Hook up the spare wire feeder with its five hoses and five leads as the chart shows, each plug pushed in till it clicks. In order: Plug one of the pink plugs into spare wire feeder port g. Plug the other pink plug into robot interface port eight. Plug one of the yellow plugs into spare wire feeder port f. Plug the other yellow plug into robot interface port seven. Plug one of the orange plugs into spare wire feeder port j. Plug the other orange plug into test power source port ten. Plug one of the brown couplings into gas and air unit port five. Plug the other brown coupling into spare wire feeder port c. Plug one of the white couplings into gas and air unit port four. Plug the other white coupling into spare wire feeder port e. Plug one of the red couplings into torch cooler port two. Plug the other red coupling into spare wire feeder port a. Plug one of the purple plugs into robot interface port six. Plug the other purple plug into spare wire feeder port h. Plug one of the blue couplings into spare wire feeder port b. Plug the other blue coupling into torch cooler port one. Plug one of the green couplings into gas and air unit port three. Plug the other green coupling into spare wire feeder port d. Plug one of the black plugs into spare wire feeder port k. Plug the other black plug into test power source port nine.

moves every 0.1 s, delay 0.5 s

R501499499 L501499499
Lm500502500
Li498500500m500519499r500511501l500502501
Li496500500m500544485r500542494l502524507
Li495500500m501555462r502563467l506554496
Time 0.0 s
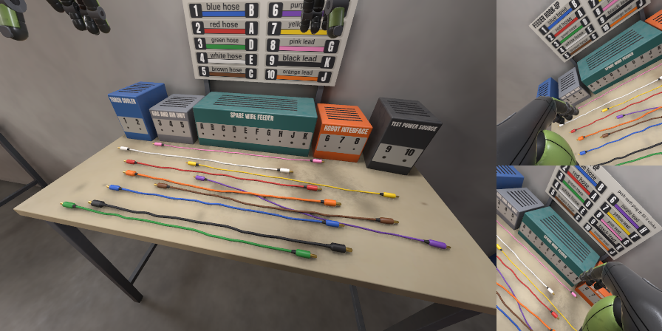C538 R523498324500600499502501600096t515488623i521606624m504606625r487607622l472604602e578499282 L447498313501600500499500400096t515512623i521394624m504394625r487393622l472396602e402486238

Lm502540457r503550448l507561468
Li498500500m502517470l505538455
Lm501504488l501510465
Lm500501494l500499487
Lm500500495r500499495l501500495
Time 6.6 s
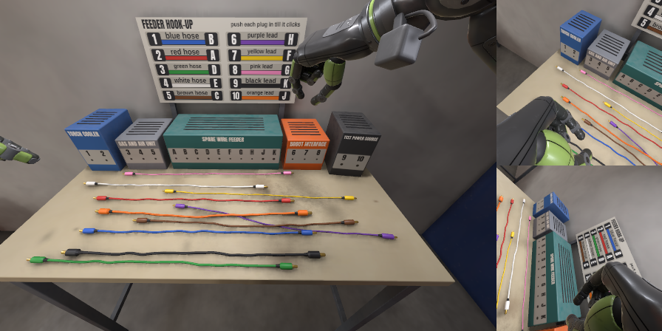C538 R529529340508588547417480552003t516532622i516559623m507543573r490540565l479539559e605530285 L410541309565572522567459438004t516468622i516441623m506456573r490460565l479461559e365547234

R505531519506507487500 L503526553501505513500
R504532520507509488500 L506530555500507517500
R503532521507511490500 L508532554499509521500
R501530521507513492500 L509534549498511525500
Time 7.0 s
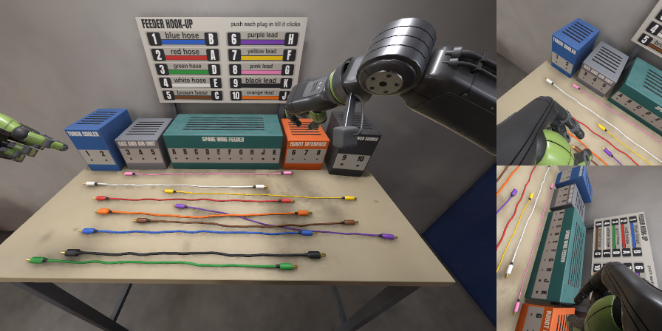C538 R534549350531576557413498550009t515530624i515564625m506543574r490540565l479539559e606536286 L400550331568568528565461435009t515470624i515436625m506456574r490460566l478461559e366540234

R500529521507516494500 L508534542497512528500
R498530521508519497500 L505532536497513530500
R496531521507520500500 L499530530496514532500e533503545
R495531521506521503500 L494528525495515533500e525514539
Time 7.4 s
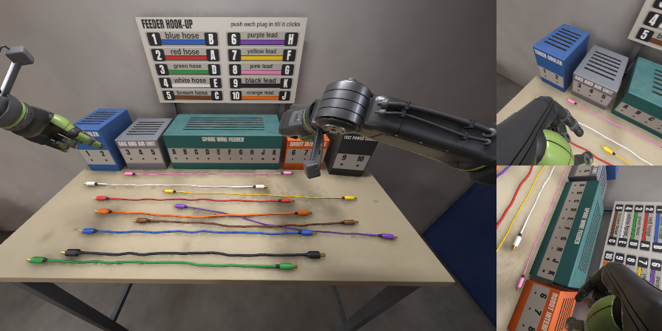C538 R537563359551563559420511559012t515528625i515566625m506544574r490540566l479539559e601540291 L400563354558579522565472430013t515472625i515434625m506456574r490460566l478461560e375519249

R496531521504521505500 L489527520494516533500e520519533
R497530519503521507500 L485526516494516533500e516521528
R500529518502520508500 L481524511493516532500e511522523
R502527517500519510500 L478523507492517531500e509521519
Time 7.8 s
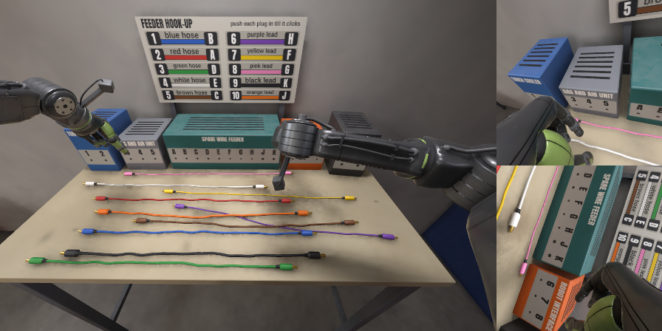C538 R537576368569552550437511577012t515528625i515566625m506544574r490540566l479539559e589546299 L400579371527596510559492420013t515472625i515434625m506456574r490460566l478461560e390513272

R504524515499517511500 L477522504491516529500e509518515
R504520512499515510500 L478520500491515526500e505518512
R505515509500512509500 L481516498492512521500e501517508
R504512506500509508500 L483514497493510516500e502512506
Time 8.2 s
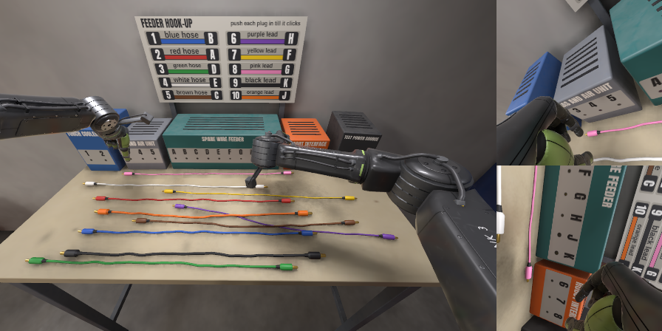C538 R536590376579554530463503593012t515528625i515566625m506544574r490540566l479539559e574554305 L393591379481598500540507408013t515472625i515434625m506456574r490460566l478461560e398520285

R503506503500506506500 L489508497496506510500e505505505
R502502500 L497502498498503504500
hold
hold
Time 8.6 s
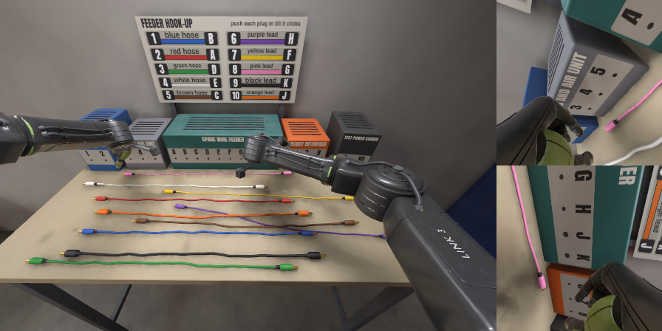C538 R537601382576565509489500599012t515528625i515566625m506544574r490540566l479539559e562561306 L382601381442581497513506401013t515472625i515434625m506456574r490460566l478461560e401527290

R501499499
hold
R501499499
R502498498 L502498498
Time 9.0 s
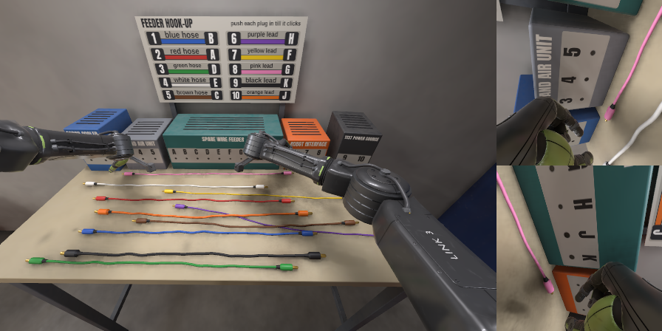C538 R537605384571571501498500600012t515528625i515566625m506544574r490540566l479539559e559563307 L376605381429571498503500400013t515472625i515434625m506456574r490460566l478461560e401530292

hold
hold
L501498498
hold
L499495497500501502500
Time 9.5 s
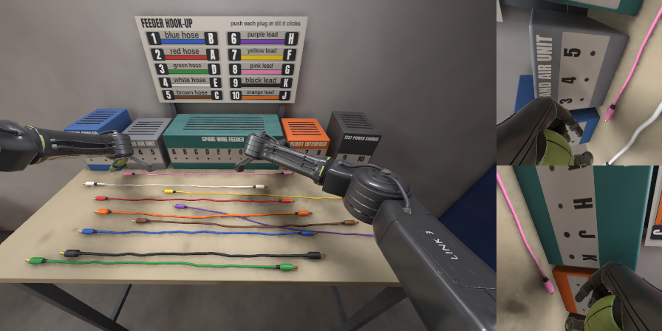C538 R538605384571571502498500600012t515528625i515566625m506544574r490540566l479539559e559563307 L376605381429571498503500400013t515472625i515434625m506456574r490460566l478461560e401530292

L493485489496505506500e489496491
L486473480491510511500e481488480
L480463469486515516500
L477459460483518519500
L477460454483520520500
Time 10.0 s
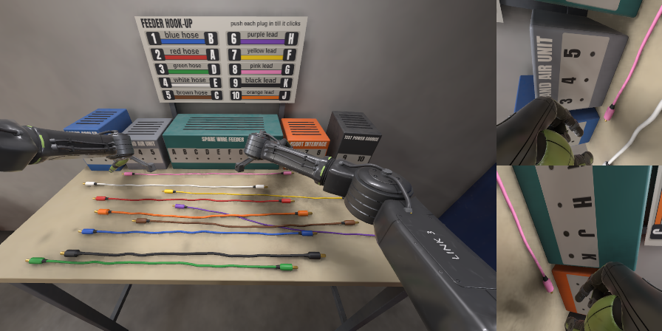C538 R538605384571571502498500600012t515528625i515566625m506544574r490540566l479539559e559563307 L376605381430571498503500400013t515472625i515434625m506456574r490460566l478461560e401529292

L479465450483520519500
L484472447484520517500
L489479445486520515500
L497487446489520512500e485488441
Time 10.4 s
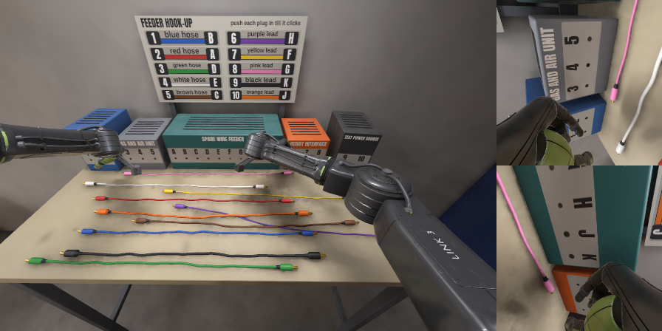C538 R538605384571571502498500600012t515528625i515566625m506544574r490540566l479539559e560562306 L370595373419559500490487401013t515472625i515434625m506456574r490460566l478461560e394523283

L504494448492520508500e492488442
L512501452497519504500e493496444
L519507457501517499500e493505446
L523510466506514493500
